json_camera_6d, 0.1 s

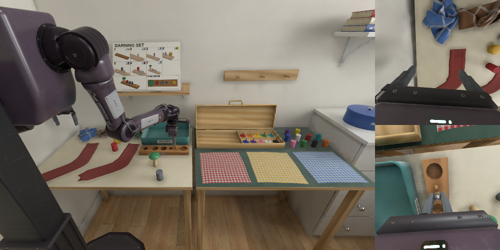R -83 106 1073, 2 88 48, -2 48 -88, 17. L -763 -10 1089, 2 88 48, 100 0 -3, 110. Base. Camera 1482, -2 -88 -48
{"right": {"position": [-0.083, 0.106, 1.073], "rotation": [1.000, -0.003, -0.030, -0.025, 0.478, -0.878], "gripper": 0.017}, "left": {"position": [-0.763, -0.010, 1.089], "rotation": [0.023, -0.478, 0.878, 1.000, -0.005, -0.029], "gripper": 0.110}, "base": [0.000, 0.000, 0.000]}

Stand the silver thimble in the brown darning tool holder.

{"right": {"position": [-0.074, 0.114, 1.083], "rotation": [0.999, -0.006, -0.032, -0.025, 0.481, -0.876], "gripper": 0.014}, "left": {"position": [-0.763, -0.010, 1.089], "rotation": [0.023, -0.477, 0.878, 1.000, -0.005, -0.029], "gripper": 0.110}, "base": [0.000, 0.000, 0.000]}
